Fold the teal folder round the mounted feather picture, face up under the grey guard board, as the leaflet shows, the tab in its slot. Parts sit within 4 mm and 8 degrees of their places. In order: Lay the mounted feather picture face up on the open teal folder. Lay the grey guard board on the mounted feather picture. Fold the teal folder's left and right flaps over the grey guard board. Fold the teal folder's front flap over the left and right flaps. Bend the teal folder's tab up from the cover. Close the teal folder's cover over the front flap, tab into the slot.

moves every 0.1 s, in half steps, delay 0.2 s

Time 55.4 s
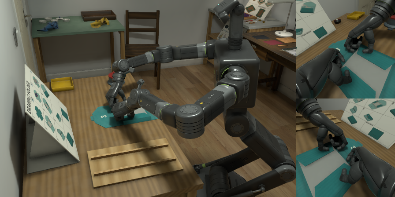C529 R469691562534590474432504427017t517524607i517569607m506544574r490540566l478539560e528647644 L475691545510591541599496484018t517476606i517430607m506456574r490460566l478461560e539636456

R507500476500536502500e501480514 L493500520500474500500
R505500484500524502500 L495502516500482500500
R504500494500508500500 L498500506500494502500
R499500512500488500500 L506500490500508500500
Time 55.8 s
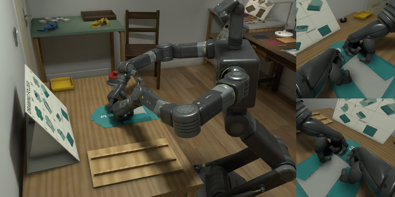C529 R470692558527591468418504443018t517524607i517569607m506544574r490540566l478539560e528644647 L473692548504591542600496499018t517476607i517430607m506456574r490460566l478461560e536637460

R493498528500472500500t500500499 L511498475500522500500t499500500
R490498537500464500500 L515498469500528500500t499500500
R492498536498464500500 L513498471500528500500t497501500
R495498526498476500500t496498500 L509498482500518500500
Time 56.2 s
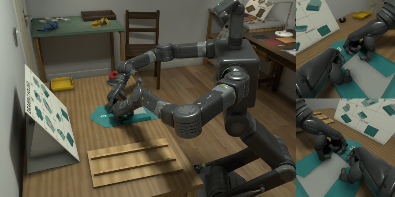C529 R469692561531591472426504432016t520526606i517569607m506544574r490540566l478539560e528646645 L475692545508590542599496489016t519474606i517430607m506456574r490460566l478461560e539637457

R499496514t495498500 L504498492t496502500
R502494500 L500496504t495503500
R506490492500498502500t496497500 L498490510
R506474494502498502500t496497501 L500474508498502502500t496503500
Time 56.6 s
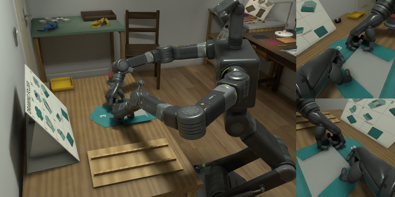C529 R468692564534590474434504425016t517525606i517569607m506544574r490540566l478539560e528647643 L475692543511590541598496481016t518474606i517430607m506456574r490460566l478461560e540636455

R502456504502498504500 L504458500496502502500
R497440518504500506500 L507442488492500502500
R493436528506498508500t499499500e497456514 L515434483490500502500
R497442530510488508500t500499500 L539444512486496503500
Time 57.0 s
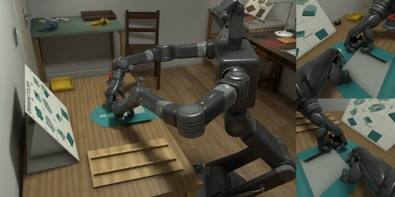C529 R468685564532592476434504425018t515524606i517569607m506544574r490540566l478539560e527643644 L475685543511591539598496481018t515476606i517430607m506456574r490460566l478461560e540633455

R501456528514474505500t501500500 L564460549482492505500t501500500e477472521
R503474530516468503500t502501500 L582476574480488507500t502499500e458474540
R504486536518466505500t502501500 L588482576480486507500e448474553
R504496542518466505500 L592490574482486505500t502499500e441480567
